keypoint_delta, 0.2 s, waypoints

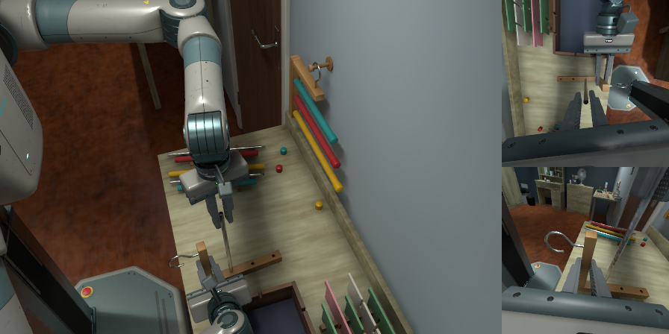R -162 916 521, -32 44 84, 93 0 36, 19. L -106 767 547, 0 100 0, -87 0 -48, 19. Base. Camera 1029, -4 74 67, 100 6 0

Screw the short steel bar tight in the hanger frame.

R500500500517502507481502493 L499500500497501500506500502 B500500500
